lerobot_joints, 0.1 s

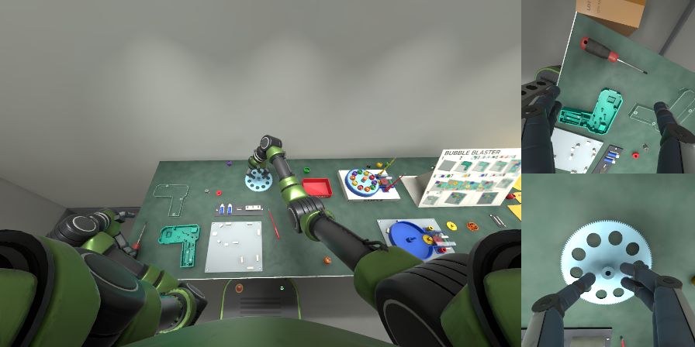R joints -17 36 57 37 -89 97, 643 12 788, 1 -5 -100, 19 -98 6, 34, tips 0 -27 145, 12 25 146, -12 25 146. L joints 58 -6 138 24 -98 153, 298 481 913, 1 0 -100, 94 34 1, 126, tips 0 75 145, 12 -74 147, -12 -74 147. Torso joints 569. Base. Head 0 54. Camera 106 1 1565, 58 0 -81, 0 -100 0
{"right_j1.pos": -17.0, "right_j2.pos": 36.5, "right_j3.pos": 57.2, "right_j4.pos": 36.6, "right_j5.pos": -89.1, "right_j6.pos": 97.0, "right_grip.pos": 27, "right_thumb_x.pos": 0.0, "right_thumb_y.pos": -26.5, "right_thumb_z.pos": 145.4, "right_index_x.pos": 11.5, "right_index_y.pos": 24.8, "right_index_z.pos": 146.5, "right_middle_x.pos": -11.5, "right_middle_y.pos": 25.0, "right_middle_z.pos": 146.3, "left_j1.pos": 58.0, "left_j2.pos": -6.0, "left_j3.pos": 138.2, "left_j4.pos": 24.0, "left_j5.pos": -97.7, "left_j6.pos": 152.6, "left_grip.pos": 100, "left_thumb_x.pos": 0.0, "left_thumb_y.pos": 75.2, "left_thumb_z.pos": 145.4, "left_index_x.pos": 11.5, "left_index_y.pos": -74.1, "left_index_z.pos": 146.5, "left_middle_x.pos": -11.5, "left_middle_y.pos": -74.1, "left_middle_z.pos": 146.5, "t1.pos": 569.1, "forward.pos": 0.0, "left.pos": 0.0, "turn_left.pos": 0.0, "pan.pos": 0.0, "tilt.pos": 54.4}

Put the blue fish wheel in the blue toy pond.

{"right_j1.pos": -17.0, "right_j2.pos": 36.4, "right_j3.pos": 54.7, "right_j4.pos": 36.6, "right_j5.pos": -86.8, "right_j6.pos": 95.4, "right_grip.pos": 28, "right_thumb_x.pos": 0.0, "right_thumb_y.pos": -27.2, "right_thumb_z.pos": 145.5, "right_index_x.pos": 11.5, "right_index_y.pos": 24.9, "right_index_z.pos": 146.4, "right_middle_x.pos": -11.5, "right_middle_y.pos": 25.1, "right_middle_z.pos": 146.3, "left_j1.pos": 58.0, "left_j2.pos": -6.0, "left_j3.pos": 138.2, "left_j4.pos": 24.0, "left_j5.pos": -97.6, "left_j6.pos": 152.6, "left_grip.pos": 100, "left_thumb_x.pos": 0.0, "left_thumb_y.pos": 75.2, "left_thumb_z.pos": 145.4, "left_index_x.pos": 11.5, "left_index_y.pos": -74.1, "left_index_z.pos": 146.5, "left_middle_x.pos": -11.5, "left_middle_y.pos": -74.1, "left_middle_z.pos": 146.5, "t1.pos": 569.1, "forward.pos": 0.0, "left.pos": -0.1, "turn_left.pos": 0.0, "pan.pos": 0.0, "tilt.pos": 54.4}
